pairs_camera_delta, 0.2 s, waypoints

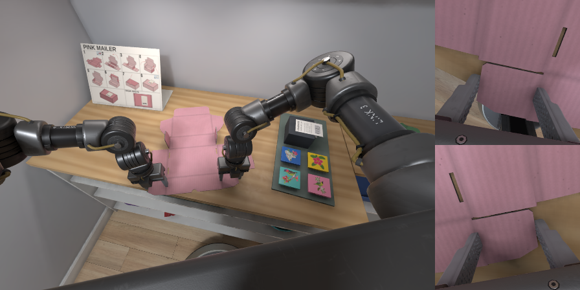R 52 129 691, -5 61 79, 99 -7 11, 65. L -241 157 670, 4 60 80, 99 -12 4, 66. Head -10 53. Camera 643, 0 -60 -80

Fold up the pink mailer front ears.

R: position x=-4 y=-7 z=-9 rotation rx=+0.0 ry=-1.3 rz=+1.6 grip=-1 | L: position x=+5 y=-8 z=-9 rotation rx=+0.5 ry=+1.9 rz=-0.8 grip=-1
